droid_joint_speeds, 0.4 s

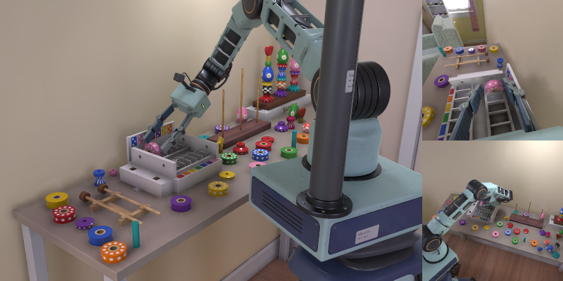R joints 6 63 1 71 49 76 32, 583 157 96, -20 76 -62, 91 38 17, 57. Torso joints 379. Base. Camera -613 630 591, 82 -44 -36, -47 -88 1

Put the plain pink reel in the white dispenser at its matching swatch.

[0.14, -0.25, -0.14, 0.27, -0.06, 0.18, -0.10, 0.50, -0.002, 0.000, 0.000, 0.000]
